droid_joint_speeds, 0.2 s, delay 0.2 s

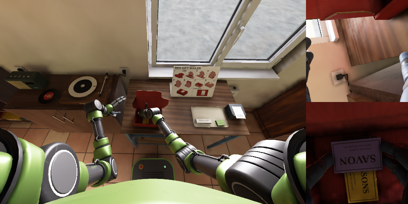R joints -31 8 75 30 -45 101, 541 62 46, 41 -3 -91, -6 -100 0, 65, tips 0 -41 145, 12 41 146, -12 41 146. L joints 21 -2 107 16 -97 -61, 536 248 193, 62 -58 -53, -39 36 -85, 126, tips 0 75 145, 12 -74 147, -12 -74 147. Torso joints 714. Base. Head 0 58. Camera 102 1 946, 53 0 -85, 0 -100 0

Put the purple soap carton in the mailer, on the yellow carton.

[0.00, 0.00, 0.00, 0.00, 0.00, 0.00, 0.43, 0.000, -0.018, 0.000, 0.000, 0.019, 0.000, 0.000, 0.019, 0.000, 0.00, 0.00, 0.00, 0.00, 0.00, 0.00, 0.00, 0.000, 0.000, 0.000, 0.000, 0.000, 0.000, 0.000, 0.000, 0.000, 0.000, 0.000, 0.000, 0.00, 0.00, 0.00]
